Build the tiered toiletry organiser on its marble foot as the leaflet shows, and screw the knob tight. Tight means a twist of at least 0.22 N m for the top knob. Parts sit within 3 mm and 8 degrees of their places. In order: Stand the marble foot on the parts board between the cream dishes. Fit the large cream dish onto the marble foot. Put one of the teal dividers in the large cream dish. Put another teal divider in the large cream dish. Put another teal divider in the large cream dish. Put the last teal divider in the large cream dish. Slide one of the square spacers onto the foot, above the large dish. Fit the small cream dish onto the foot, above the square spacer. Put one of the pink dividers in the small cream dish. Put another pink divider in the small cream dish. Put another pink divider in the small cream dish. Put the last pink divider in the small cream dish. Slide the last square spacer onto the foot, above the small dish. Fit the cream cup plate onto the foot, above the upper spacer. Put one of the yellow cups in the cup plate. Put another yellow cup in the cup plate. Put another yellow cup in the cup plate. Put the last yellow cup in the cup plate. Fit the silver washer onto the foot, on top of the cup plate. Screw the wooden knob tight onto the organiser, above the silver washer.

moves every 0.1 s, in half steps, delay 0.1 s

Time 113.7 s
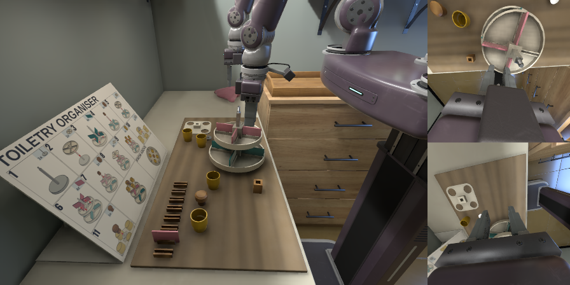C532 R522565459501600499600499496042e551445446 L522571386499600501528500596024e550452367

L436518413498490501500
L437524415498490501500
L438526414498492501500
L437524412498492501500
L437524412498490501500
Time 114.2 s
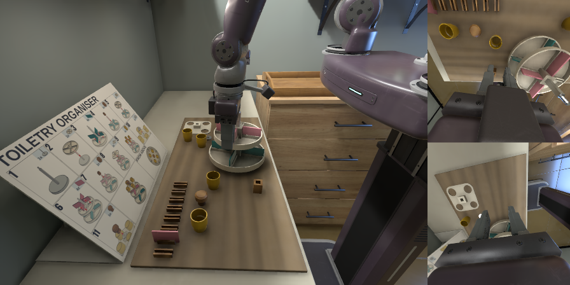C532 R522565459501600499600499496042e551445446 L505577362500600500519500598024e537458352

L438524414498490501500
L437524415498492501500
L436526413498492501500
L437526415499492503500
L437526415499492503500
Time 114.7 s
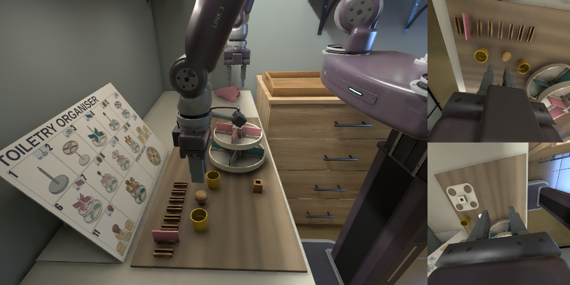C532 R522565459501600499600499496042e551445446 L487584339500600500511500599024e527469337

L441530417498490501500
L447534427498492501500
L459538441498494501500
L472534461
L487528480499498503500
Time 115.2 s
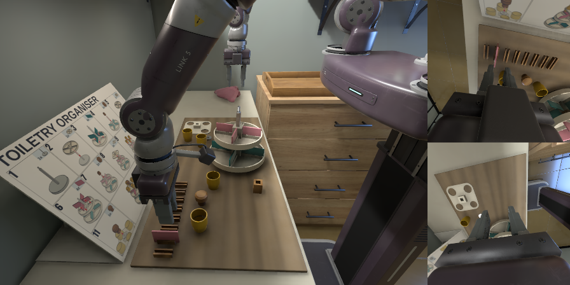C532 R522564458501600499600499496042e551445446 L474593322501600500505500600024e521485326

L497518492
hold
hold
hold
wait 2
L501498502
